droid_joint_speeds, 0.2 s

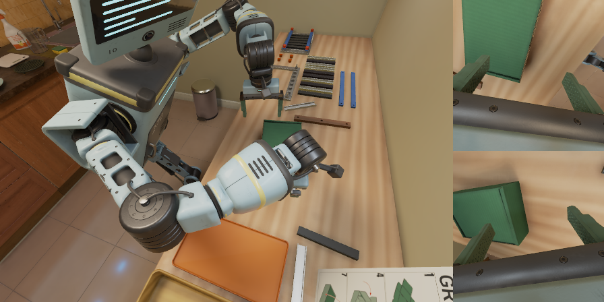R joints 125 42 -94 82 111 -74 36, 598 -198 147, 8 39 -92, 4 -92 -39, 110. L joints 141 15 -102 94 -71 83 -13, 486 20 193, 8 0 -100, -100 -2 -8, 110. Torso joints 406. Base. Camera 503 -587 677, -17 64 -75, 98 18 -7

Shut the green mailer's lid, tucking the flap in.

done
